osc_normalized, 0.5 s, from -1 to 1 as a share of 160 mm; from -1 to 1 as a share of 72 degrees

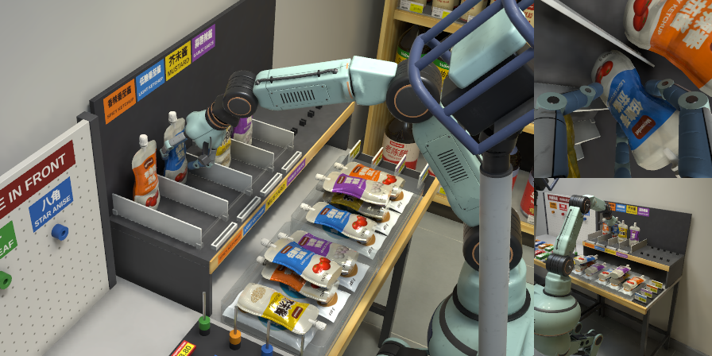R 664 120 263, 61 2 -79, 79 3 61, 64, tips 0 -37 147, 36 19 147, -37 19 147. Base. Camera -100 1261 1214, 34 -72 -60, -89 -46 4

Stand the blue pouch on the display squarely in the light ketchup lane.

[-0.004, 0.003, 0.028, 0.000, 0.000, 0.000, 0.35, 0.000, -0.006, 0.007, -0.008, -0.001, -0.004, 0.025, -0.010, 0.001, 0.000, 0.000, 0.000]
